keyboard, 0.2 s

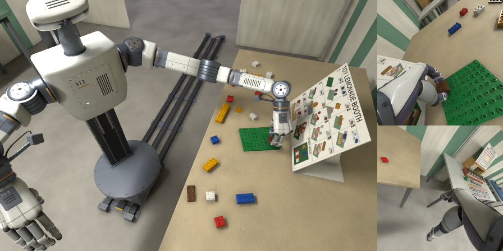R -371 564 189, 0 100 0, 64 0 -77, 96, tips 15 -12 123, 21 106 124, 4 106 125, -13 107 122, -28 104 102. L 340 800 594, -1 100 0, -4 0 100, 26, tips 15 -24 124, 23 -66 125, 6 -65 125, -10 -42 56, -22 -42 51. Base. Camera 838, -3 76 65, 100 3 0

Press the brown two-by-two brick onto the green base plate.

L> f3 i1 e1 x14
